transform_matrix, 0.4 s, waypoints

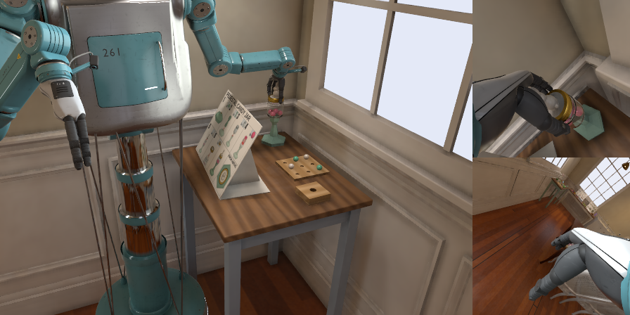R 433 -188 1212, 0 0 -100, 100 0 0, 96, tips 15 -12 123, 21 106 124, 4 106 125. L -185 687 1006, 0 1 -100, 98 -18 0, 81, tips 15 1 124, 21 -95 125, 4 -95 125. Base. Camera 1203 -237 1559, -79 41 -46, 46 89 1
right matrix: 0.000 1.000 0.000 0.433 1.000 0.000 0.000 -0.188 0.000 0.000 -1.000 1.212; gripper: 0.096; thumb: 0.015 -0.012 0.123; index: 0.021 0.106 0.124; middle: 0.004 0.106 0.125
left matrix: 0.176 0.984 -0.003 -0.185 0.984 -0.176 0.006 0.687 0.006 -0.005 -1.000 1.006; gripper: 0.081; thumb: 0.015 0.001 0.124; index: 0.021 -0.095 0.125; middle: 0.004 -0.095 0.125
base: 0.000 0.000 0.000

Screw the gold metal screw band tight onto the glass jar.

right matrix: 0.000 1.000 0.000 0.433 1.000 0.000 0.000 -0.189 0.000 0.000 -1.000 1.212
left matrix: 0.176 0.984 -0.004 -0.185 0.984 -0.176 -0.002 0.688 -0.003 -0.003 -1.000 1.008; gripper: 0.051; thumb: 0.015 -0.013 0.124; index: 0.021 -0.083 0.125; middle: 0.004 -0.082 0.125
